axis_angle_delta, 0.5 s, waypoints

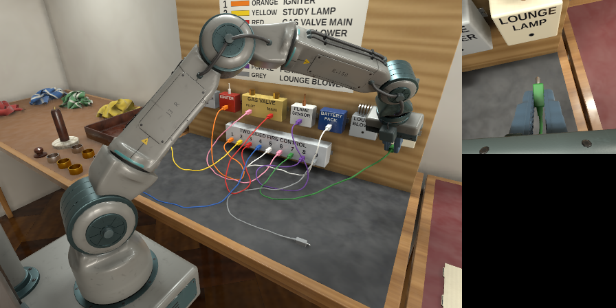R 647 -400 199, 53 -8 -84, -14 -99 1, 12. Base. Camera -131 -440 528, 72 52 -46, 57 -82 -3

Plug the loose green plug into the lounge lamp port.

position: 4.0 -0.5 -0.4; rotation: 0.03 -0.06 1.00 7.7; gripper: 0.0
base: 0.0 0.0 0.0
